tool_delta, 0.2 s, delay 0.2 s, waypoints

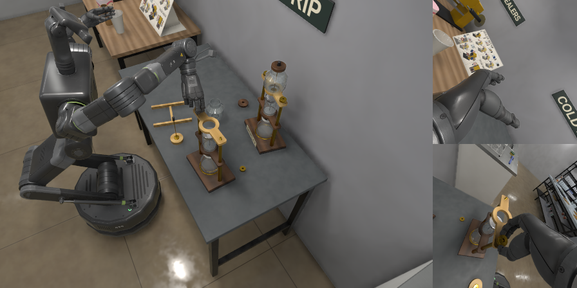R -69 809 800, 1 100 -1, 27 -1 -96, 22, tips 13 28 124, 23 65 124, 6 64 124, -10 42 56, -22 42 51. L -553 770 1427, 99 -12 -7, -8 -7 -99, 96, tips 15 12 123, 21 -106 124, 4 -106 125, -13 -107 122, -28 -104 102. Base. Camera 1138, 0 79 61, 100 0 0

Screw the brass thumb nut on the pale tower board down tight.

R500500500501499504507t501497500i500505500m500503500r500499501l501499501 L500501500500500500500 B499500500
